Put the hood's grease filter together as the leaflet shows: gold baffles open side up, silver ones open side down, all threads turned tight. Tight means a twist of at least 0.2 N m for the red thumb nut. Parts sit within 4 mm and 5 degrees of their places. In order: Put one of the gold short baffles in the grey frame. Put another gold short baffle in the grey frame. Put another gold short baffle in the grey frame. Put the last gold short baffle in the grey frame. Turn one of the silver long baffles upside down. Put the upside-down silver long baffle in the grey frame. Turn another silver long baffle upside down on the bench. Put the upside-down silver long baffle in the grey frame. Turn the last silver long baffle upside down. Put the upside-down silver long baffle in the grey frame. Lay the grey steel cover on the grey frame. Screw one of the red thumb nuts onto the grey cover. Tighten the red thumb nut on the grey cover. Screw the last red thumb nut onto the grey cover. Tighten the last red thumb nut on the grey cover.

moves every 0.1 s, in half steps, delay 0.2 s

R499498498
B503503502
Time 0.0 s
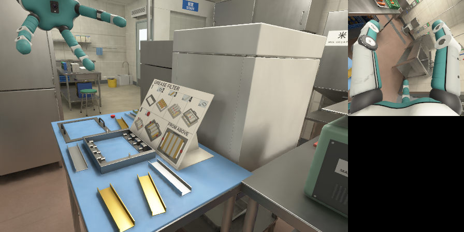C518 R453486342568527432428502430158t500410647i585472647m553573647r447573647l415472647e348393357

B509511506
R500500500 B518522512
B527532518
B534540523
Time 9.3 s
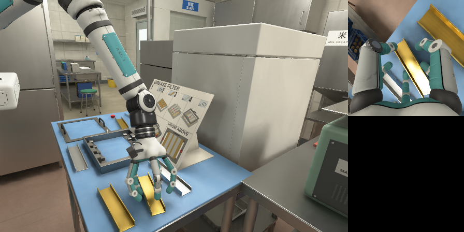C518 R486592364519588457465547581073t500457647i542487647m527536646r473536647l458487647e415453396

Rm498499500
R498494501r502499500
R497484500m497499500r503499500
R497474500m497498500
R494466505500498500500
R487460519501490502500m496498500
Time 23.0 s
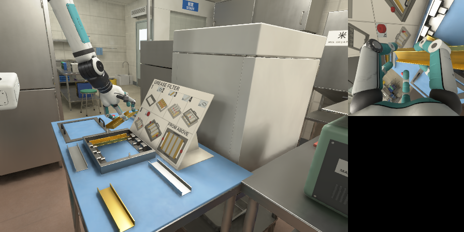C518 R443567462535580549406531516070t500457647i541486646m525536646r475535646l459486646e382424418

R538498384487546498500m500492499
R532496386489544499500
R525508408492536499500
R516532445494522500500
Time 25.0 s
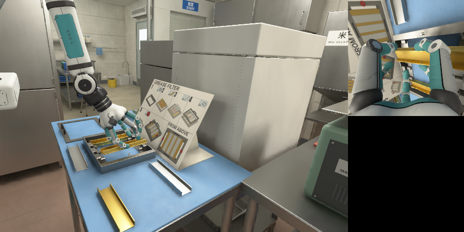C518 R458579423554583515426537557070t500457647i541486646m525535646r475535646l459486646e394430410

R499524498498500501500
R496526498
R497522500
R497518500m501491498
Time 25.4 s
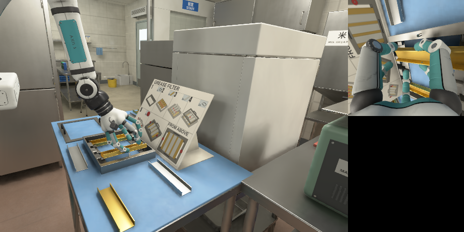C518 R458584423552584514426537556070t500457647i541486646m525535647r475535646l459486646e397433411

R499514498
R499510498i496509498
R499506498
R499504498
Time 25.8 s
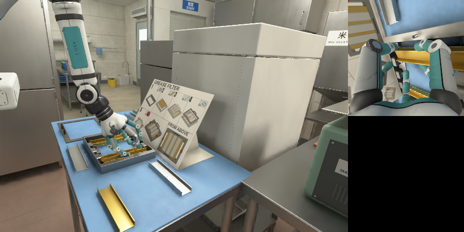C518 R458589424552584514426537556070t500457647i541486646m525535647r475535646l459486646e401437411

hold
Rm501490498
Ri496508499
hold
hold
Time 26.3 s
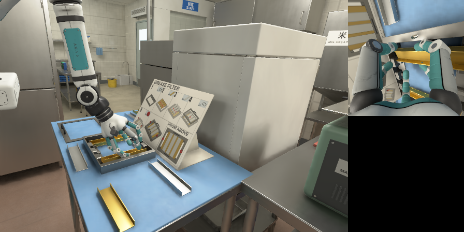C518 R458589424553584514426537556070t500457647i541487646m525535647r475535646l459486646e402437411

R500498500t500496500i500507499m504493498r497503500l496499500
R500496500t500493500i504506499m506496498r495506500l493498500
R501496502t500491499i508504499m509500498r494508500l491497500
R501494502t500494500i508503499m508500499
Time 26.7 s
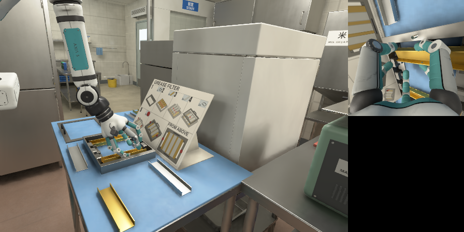C518 R458589424552584514426537556071t500456647i541487647m525536647r475535646l459486646e402437412

R501492502i507502499m507501499
R500490500i506501499m505501500
R500490500i504501500
R500490500
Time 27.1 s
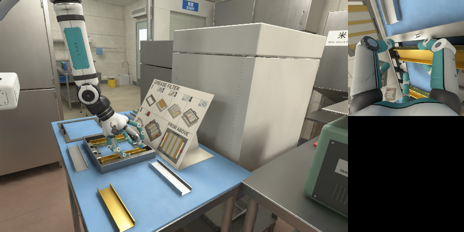C518 R458588424552584514426537556088t500448647i550488646m533539645r469542646l451484646e401437412

R500492500i499497501m498502501
Ri497495501m496503501
Rm495503501
hold
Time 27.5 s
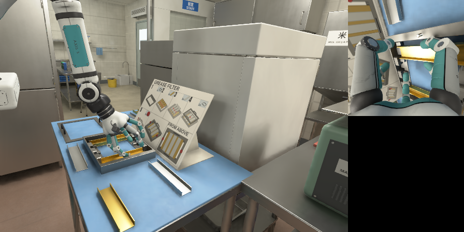C518 R459587425553584514426537556090t500447647i554488646m536540646r469543646l450483646e400436412

R499496498
R499482498i499499500
R499468496
R499462483503510500500
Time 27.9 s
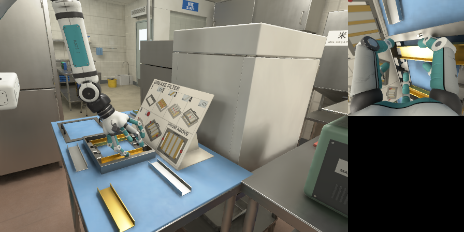C518 R459586425552584514426537556090t500447647i551484647m531543647r469543646l450483646e400435412

R502462462503524500500
R507470421504546499500
R509480387504566499500
R511486370506576498500
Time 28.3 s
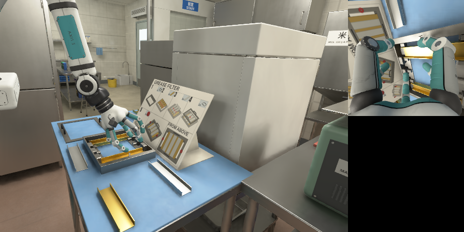C518 R459579421553584511431536562090t500447647i550484647m531543647r469543646l450483646e394430410

R511486368507580496500
R511490368507580496500
R511494368507582496500
R513498366510582494500
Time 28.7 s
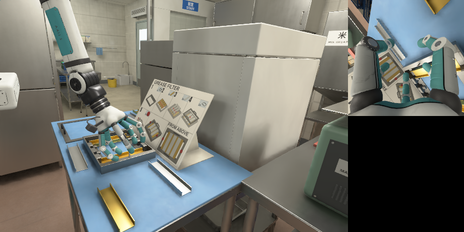C518 R462576395554583487472532590090t500447647i550484647m531543647r469543646l450483646e392428403

R511502368512582492500
R512508375512578492500
R509516390512568492500
R505528428508544494500
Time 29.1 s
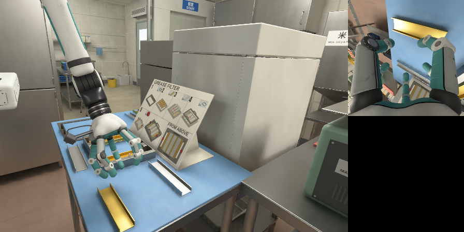C518 R464575366542584465530524592090t500447647i550484647m531543647r469543646l450483646e395431394

R501536467503520497500
R499524493
R499508498499502498500
hold
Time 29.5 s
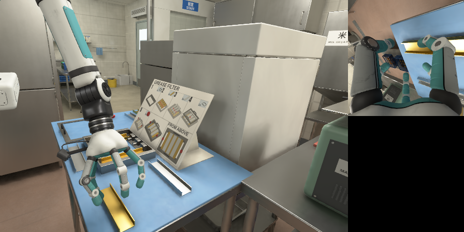C518 R465581350532585458560516578090t500447647i550483647m531543647r469543646l450483646e400437387

hold
R498514501
R498532501
R498538501
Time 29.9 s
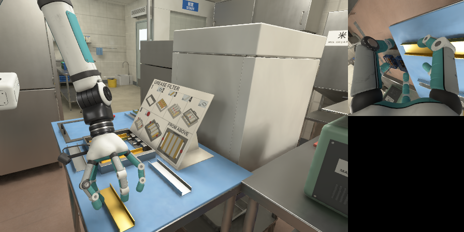C518 R466582349532585457561516578090t500447647i550483647m531543647r469543646l450483646e401438387

R498532501
R498518501
hold
Ri501500500
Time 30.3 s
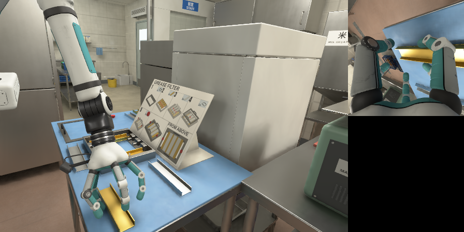C518 R466590350532585457561517578090t500447647i550483647m531543647r469543646l450483646e406443386

R497498500
hold
hold
R497498500
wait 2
R496498501t500504500i497501500m498497500r502497501l503501501
R494498502t500505500i495502500m497496500r504495501l506502501
R495500504t500505500m497496500l504502500
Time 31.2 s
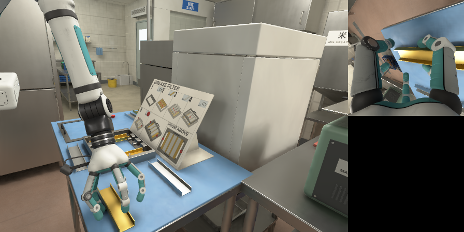C518 R466590350532585457561516578090t500447647i550483647m531543647r469543646l450483646e406444386

R495500504t500505500i495502500m497496500r503496500l505502500
R495500504t500505500i495502500m497496500r503496500l505502500
R495500504t500501500i499500500m500499500r501498500l501500500
R497500503t500504499i494502499m497495499r504494499l505502499
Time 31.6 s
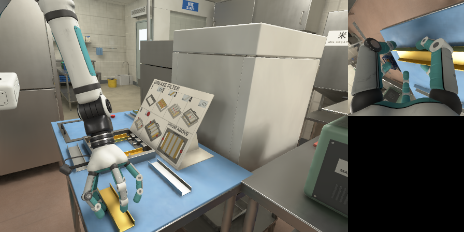C518 R465591350532585457561517578077t500454647i545485647m527539647r473538647l456486647e406444386

hold
Rt500505499i494503499m497494499r504495498l506502499
Rt500499500i500501500m500498500r499501500l500500501
Rl498499501
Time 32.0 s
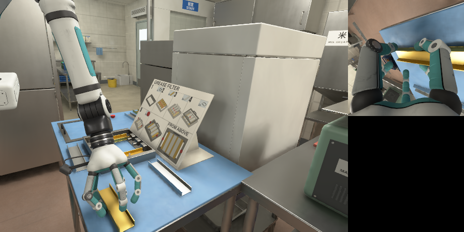C518 R465591351532585457561517578068t500458646i541485646m525536646r476533646l460487646e406444387

R497496500t500498501i501502500r498503501
R497486500m501498500
R498474501500498500500i499503500
R497466505500496500500m501497500
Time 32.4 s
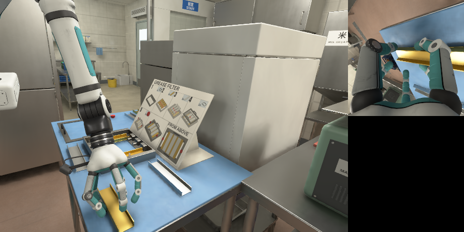C518 R465590351532585457561517578070t500457647i542485647m525536647r475534647l460487647e406443387

R493462516500492500500
R483456551497476500500i498503500m500496500
R474452587493456498500
R470452607495446497500i497503499m500496499
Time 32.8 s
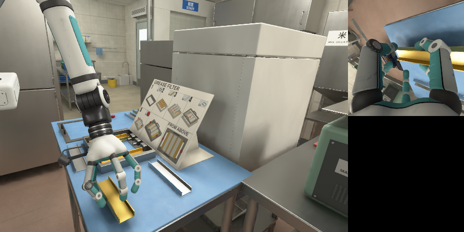C518 R464584354534584459556517581070t500457647i542486647m526536647r475534647l459487647e402439388

R469456612497444497500m500496499
R468464614500444497500i497504499
R468470614502444496500i497504499m500495499
R469478615505444496500
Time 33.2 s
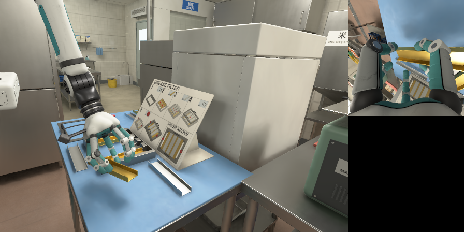C518 R458574377550582472522519596070t500457647i542486647m525536647r475534647l459487647e392429397

R470484617507444499500
R470492617508442501500i497504499
R470498617507442502500i496504499
R470506617508442504500i496505499
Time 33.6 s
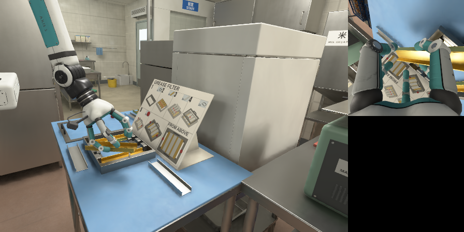C518 R452570402558582497482517597070t500457647i542486647m525536647r475534647l459487647e383423403

R473514617508442506500m500494499
R475522616508442509500m500494498
R477528609508444509500
R481534579506456508500
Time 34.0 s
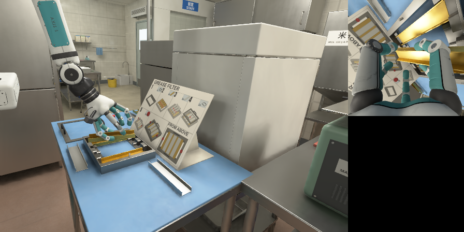C518 R445573432548583527439511578070t500457647i541486647m525536647r475534647l459487647e384423410

R488536547504474505500
R496524519501488502500
Ri497506499
Rm501494499
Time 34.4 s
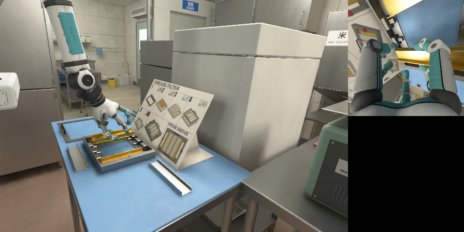C518 R442580444538584538423507563070t500457647i541486647m525535646r475534647l459487647e391429414

hold
hold
R500500500m501493500
R500502500
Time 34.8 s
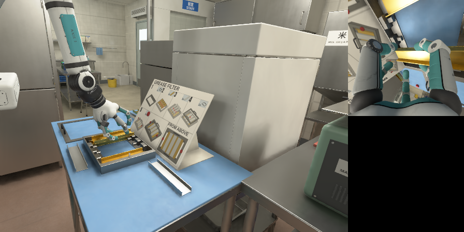C518 R442580444538584538422507563070t500457647i541486647m525535646r475534647l459487647e391429414

R502508499497502500500
R503514497i496507498
R502522499497502500500
R499526498
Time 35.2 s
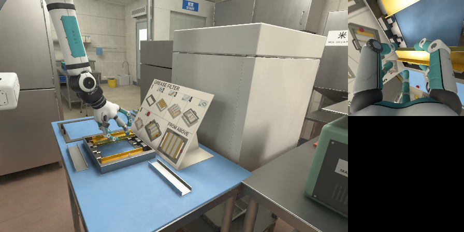C518 R442581444538585537423507563070t500457647i541486647m525536647r475534647l459487647e392429415

R499524498m500492498
R499520498i497507499
R497516497
R499512498
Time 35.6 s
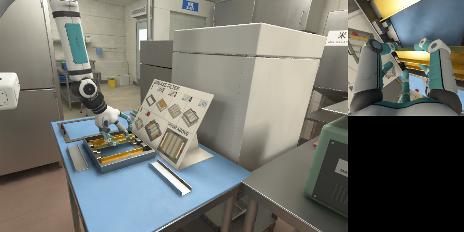C518 R443587444539585536423508564070t500457647i540486646m525535647r475534647l459487647e396433416

R499510498
Rm501492498
hold
R499500498
